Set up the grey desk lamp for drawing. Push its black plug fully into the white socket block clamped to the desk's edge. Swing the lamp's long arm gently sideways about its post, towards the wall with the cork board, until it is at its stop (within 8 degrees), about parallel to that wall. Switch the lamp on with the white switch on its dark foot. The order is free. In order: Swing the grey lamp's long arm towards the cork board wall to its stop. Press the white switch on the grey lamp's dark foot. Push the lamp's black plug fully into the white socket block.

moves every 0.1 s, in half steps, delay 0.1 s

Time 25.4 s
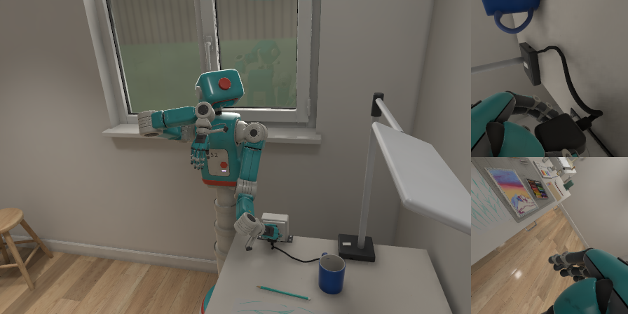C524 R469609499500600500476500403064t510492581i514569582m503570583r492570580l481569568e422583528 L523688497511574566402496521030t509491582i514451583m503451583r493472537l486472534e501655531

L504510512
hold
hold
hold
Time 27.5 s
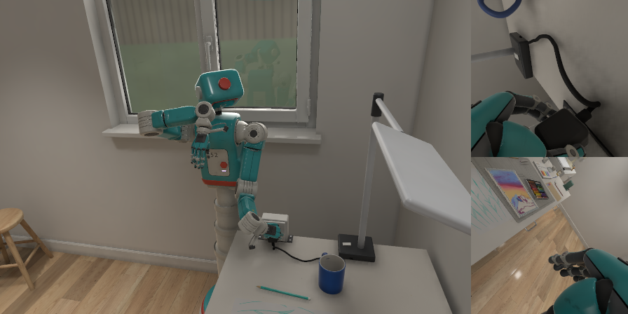C524 R469609500500600500476500403064t510492581i514569582m503570583r492570580l481569568e422583528 L524690501506574567402493517030t516491582i514451583m503452582r493472537l486472534e502656534

Lt500467488m500515494
hold
hold
L502502508
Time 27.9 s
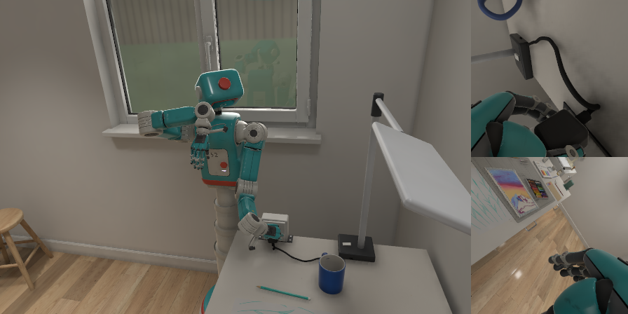C524 R469609499500600500476500403064t510492581i514569582m503570583r492570580l481569568e422583528 L524690500506574567402493517030t516491582i514451583m503452582r493472537l486472534e502656533

L504502516
L505502518
L507502520
L509502524
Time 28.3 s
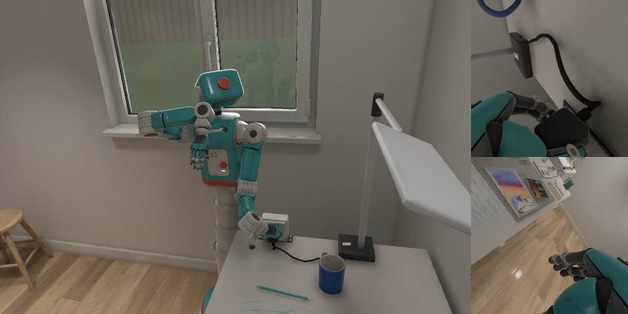C524 R469609499500600500476500403064t510492581i514569582m503570583r492570580l481569568e422583528 L525690501506574567402493517030t518492582i515451583m503453582r493472537l486472534e502657535

L509502528
hold
R502498508
hold
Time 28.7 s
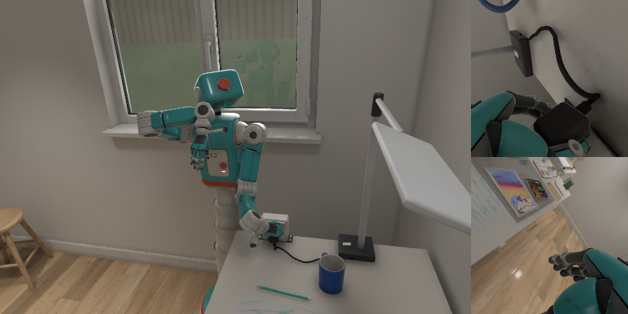C524 R469609499500600500476500403064t510492581i514569582m503570583r492570580l481569568e422582528 L526689503506575566402493517028t523491581i515451582m504454581r493472537l486472534e502658537

hold
L498504506
L498504500
L496502494
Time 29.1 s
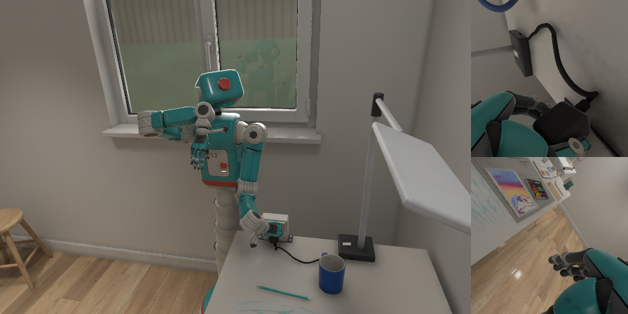C524 R469609499500600500476500403064t510492581i514569582m503570583r492570580l481569568e422583528 L526690503506574567402492517028t523491581i514451582m503455581r493472537l486472534e502658537

R500500500 L496502490
L498502492
hold
L500500498
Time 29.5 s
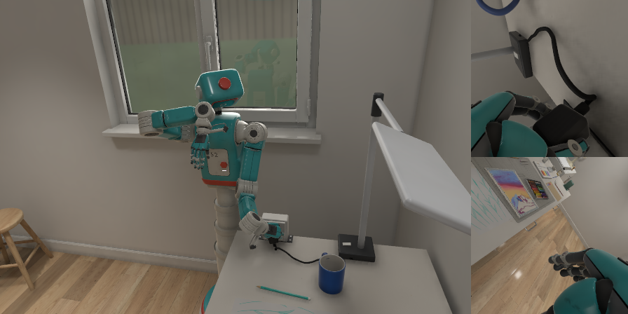C524 R469609499500600500476500403064t510492581i514569582m503570583r492570580l481569568e422583528 L525690502506574567402493517028t521490581i514451583m502454582r493472537l486472534e502657535

L500500500500500502500
hold
hold
L504500502
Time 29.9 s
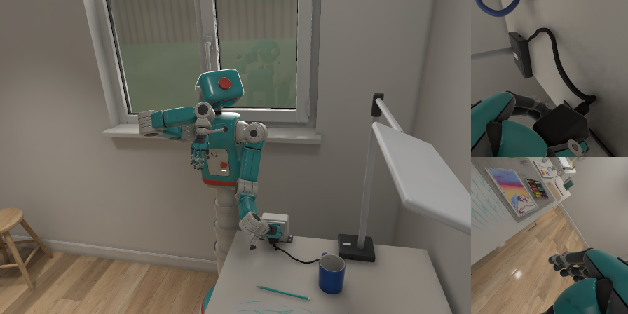C524 R469609499500600500476500403064t510492581i514569582m503570583r492570580l481569568e422583528 L525690501505574567402492517028t521490581i514451583m502454582r493472537l486472534e502656534

L506498504500500500500
L506498504
Lt496468489
hold
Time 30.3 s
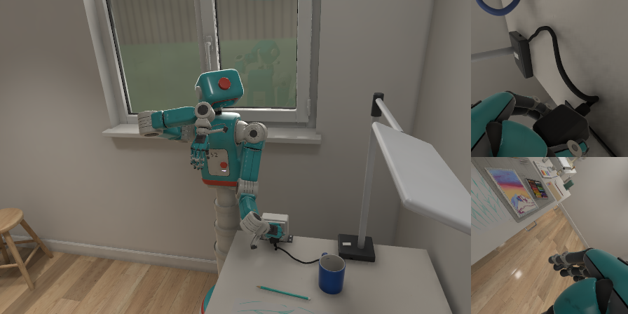C524 R469609499500600500476500403064t510492581i514569582m503570583r492570580l481569568e422583528 L526690502505574567402492516028t521491581i514451583m503454582r493472537l486472534e503657534

hold
L502496502
L502492502
hold
L500496502
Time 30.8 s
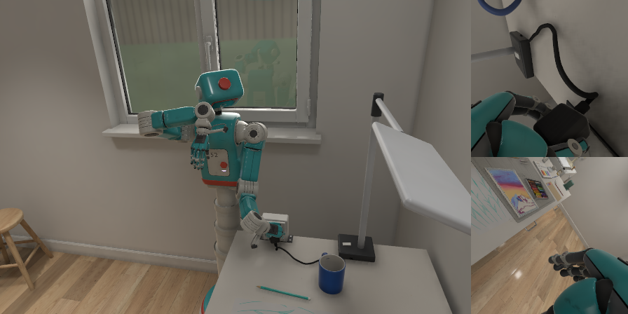C524 R469609499500600500476500403064t510492581i514569582m503570583r492570580l481569568e422583528 L526689502505574567402492516028t522490581i514451583m503454582r493472537l486472534e503657534

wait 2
L500498502
Lt496469489m501514494
L500494504
L500492504
